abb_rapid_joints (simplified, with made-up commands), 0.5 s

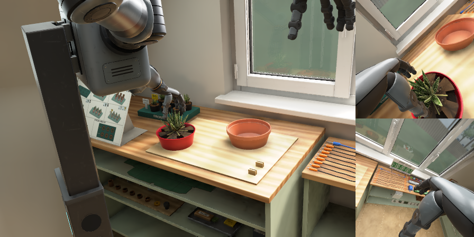R joints 86 146 -72 136 113 -60 12, 382 -449 1379, 0 0 -100, 100 0 0, 96, tips 17 -13 122, 29 106 123, 6 107 125, -18 107 121. L joints -8 81 -54 129 -9 -56 105, 364 305 956, -1 0 -100, -94 -33 1, 85, tips 17 5 124, 28 -96 125, 6 -99 124, -17 -98 121. Torso joints 862. Base. Camera -189 -998 1520, 37 84 -39, 89 -44 -10
T_ROB_R: MoveAbsJ [86.3,146.3,-71.6,136.1,112.8,-59.6,12.0], v10, fine, tool0;
T_ROB_R: g_MoveTo 96.0;
T_ROB_R: Set_thumb [16.8,-12.7,121.9];
T_ROB_R: Set_index [29.1,106.0,123.5];
T_ROB_R: Set_middle [5.6,107.0,124.6];
T_ROB_R: Set_ring [-18.0,106.8,121.1];
T_ROB_L: MoveAbsJ [-7.9,80.8,-54.2,128.9,-9.4,-55.9,105.1], v10, fine, tool0;
T_ROB_L: g_MoveTo 85.4;
T_ROB_L: Set_thumb [16.9,4.6,123.7];
T_ROB_L: Set_index [28.1,-96.0,124.5];
T_ROB_L: Set_middle [5.6,-98.7,124.4];
T_ROB_L: Set_ring [-17.2,-98.4,121.0];
Set_torso [861.9];
Set_base [0.0,0.0,0.0];

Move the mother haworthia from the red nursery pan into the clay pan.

T_ROB_R: MoveAbsJ [86.3,146.2,-71.5,136.0,112.8,-59.8,12.1], v10, fine, tool0;
T_ROB_R: Set_index [29.1,105.9,123.5];
T_ROB_L: MoveAbsJ [-6.4,72.6,-58.1,118.4,-14.8,-52.8,106.2], v150, fine, tool0;
T_ROB_L: g_MoveTo 68.2;
T_ROB_L: Set_thumb [17.0,-5.4,123.5];
T_ROB_L: Set_index [26.6,-84.4,124.5];
T_ROB_L: Set_middle [5.6,-94.3,124.3];
T_ROB_L: Set_ring [-16.8,-88.9,120.9];
Set_torso [860.9];
Set_base [0.0,0.1,0.0];
